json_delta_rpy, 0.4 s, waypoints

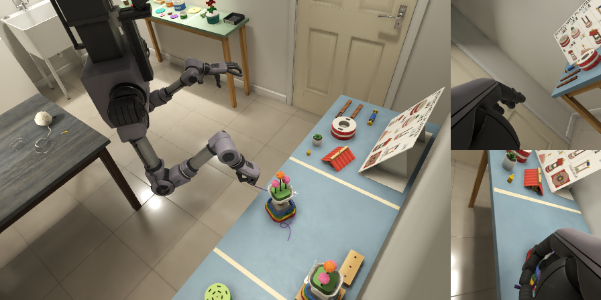R 409 -310 132, -20 -6 -98, 98 2 -21, 0, tips 16 39 109, 21 51 110, 5 45 64, -12 42 57, -28 40 52. L 450 307 220, 49 12 -87, -87 12 -47, 96, tips 15 22 118, 27 -115 120, 5 -117 119, -17 -116 115, -42 -112 96. Base. Camera 330 -1066 1151, 1 68 -73, 98 -15 -13

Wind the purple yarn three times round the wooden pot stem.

{"right": {"position": {"x": -28.0, "y": -98.3, "z": -2.8}, "rotation": {"roll": -8.0, "pitch": 3.9, "yaw": -4.3}, "thumb": {"thumb_x": 0.0, "thumb_y": 5.1, "thumb_z": -2.9}, "index": {"index_x": -1.0, "index_y": -4.9, "index_z": -3.0}, "middle": {"middle_x": 0.0, "middle_y": 0.0, "middle_z": -0.1}, "ring": {"ring_x": 0.2, "ring_y": 0.1, "ring_z": 0.0}, "little": {"little_x": 0.2, "little_y": 0.1, "little_z": -0.1}}, "left": {"position": {"x": 0.1, "y": -0.3, "z": 0.0}, "rotation": {"roll": 0.1, "pitch": -0.1, "yaw": 0.1}, "thumb": {"thumb_x": -0.3, "thumb_y": 1.3, "thumb_z": 0.1}, "index": {"index_x": 0.1, "index_y": -3.5, "index_z": -2.9}, "middle": {"middle_x": 0.0, "middle_y": 0.5, "middle_z": 0.6}, "ring": {"ring_x": 0.0, "ring_y": 0.7, "ring_z": 0.7}, "little": {"little_x": -0.3, "little_y": 0.1, "little_z": 0.5}}, "base": {"forward": 0.1, "left": 0.1, "turn_left": 0.0}}
